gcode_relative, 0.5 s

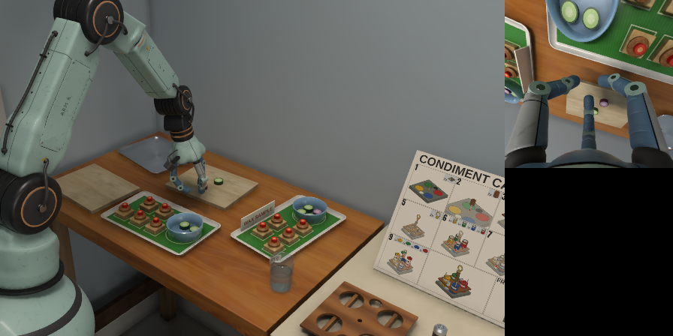R 455 -16 885, 13 -15 -98, 28 95 -11, 33, tips 0 -24 146, 21 12 147, -21 12 147. Base. Camera -535 -900 1663, 72 51 -48, 59 -81 3

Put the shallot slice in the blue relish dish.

G91 G1 X83.2 Y47.7 Z-7.3 A7.2 B6.7 C0.3 S32.8
